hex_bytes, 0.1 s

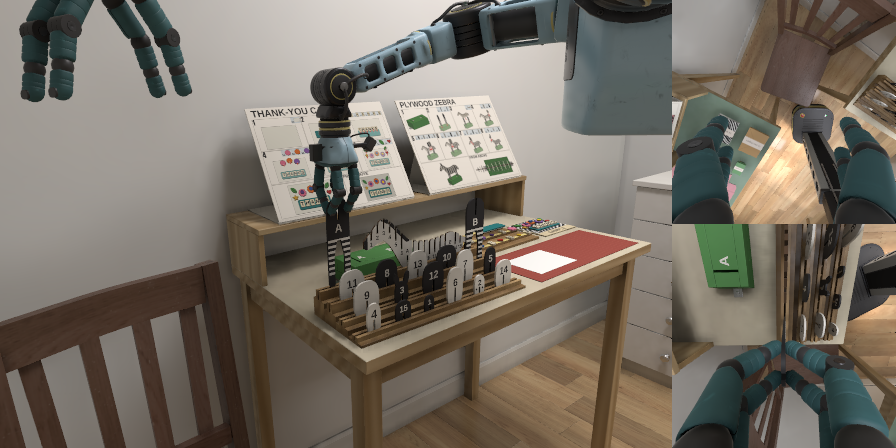R -6 206 883, -1 100 0, 55 1 -84, 0, tips 19 -8 131, 19 8 130, -19 8 130, -19 -8 130. L -205 -19 457, 0 100 0, 45 0 89, 112, tips 19 66 131, 19 -66 131, -19 -66 131, -19 66 131. Base. Camera 427, -1 26 96, 100 4 0

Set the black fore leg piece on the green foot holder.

87C79E7CF80080468BFFF800800800800800800800800800800800800800800800800800800000800800800800800800800800800800800800800800800
